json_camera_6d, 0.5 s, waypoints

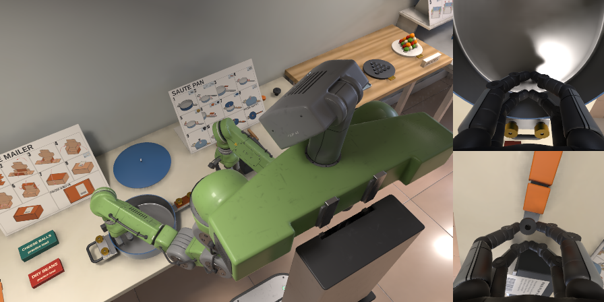R 4 88 1415, 4 64 77, -73 -51 45, 20, tips 18 -19 146, 18 18 146, -18 6 146, -18 -5 146. L -380 321 1295, 3 64 77, 55 63 -54, 0, tips 19 9 146, 18 -4 146, -18 -6 146, -18 7 146. Base. Camera 2041, -3 -64 -77
{"right": {"position": [0.004, 0.088, 1.415], "rotation": [-0.680, 0.581, -0.447, -0.732, -0.509, 0.453], "gripper": 0.020, "thumb": [0.018, -0.019, 0.146], "index": [0.018, 0.018, 0.146], "middle": [-0.018, 0.006, 0.146], "ring": [-0.018, -0.005, 0.146]}, "left": {"position": [-0.380, 0.321, 1.295], "rotation": [0.832, -0.444, 0.332, 0.554, 0.630, -0.545], "gripper": 0.000, "thumb": [0.019, 0.009, 0.146], "index": [0.018, -0.004, 0.146], "middle": [-0.018, -0.006, 0.146], "ring": [-0.018, 0.007, 0.146]}, "base": [0.000, 0.000, 0.000]}

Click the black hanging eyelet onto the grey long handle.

{"right": {"position": [0.004, 0.089, 1.423], "rotation": [-0.681, 0.574, -0.455, -0.732, -0.505, 0.458], "gripper": 0.006, "thumb": [0.018, -0.004, 0.140], "index": [0.018, -0.002, 0.139], "middle": [-0.018, -0.012, 0.136], "ring": [-0.018, 0.012, 0.137]}, "left": {"position": [-0.379, 0.324, 1.309], "rotation": [0.832, -0.444, 0.332, 0.554, 0.629, -0.545], "gripper": 0.000, "thumb": [0.019, 0.007, 0.144], "index": [0.018, 0.000, 0.145], "middle": [-0.018, -0.002, 0.144], "ring": [-0.018, 0.004, 0.145]}, "base": [0.000, 0.000, 0.000]}
